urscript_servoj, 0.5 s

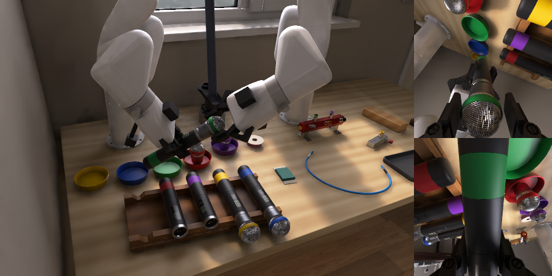R joints -42 -33 42 159 63 70 65, 347 -207 141, 1 58 -81, -96 24 16, 34. L joints 25 11 15 121 67 53 96, 381 -120 204, -29 -75 -60, 90 1 -44, 57. Camera 1023 -362 585, -81 27 -52, 30 95 4
servoj([-0.7373, -0.5740, 0.7389, 2.7668, 1.1040, 1.2177, 1.1416]) # right
rq_move(156) # right
servoj([0.4354, 0.1900, 0.2603, 2.1044, 1.1717, 0.9196, 1.6759]) # left
rq_move(91) # left

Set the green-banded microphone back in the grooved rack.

servoj([-0.7372, -0.5753, 0.7369, 2.7662, 1.1032, 1.2202, 1.1415]) # right
rq_move(255) # right
servoj([0.3921, 0.1908, 0.3083, 2.1055, 1.1673, 0.9114, 0.4512]) # left
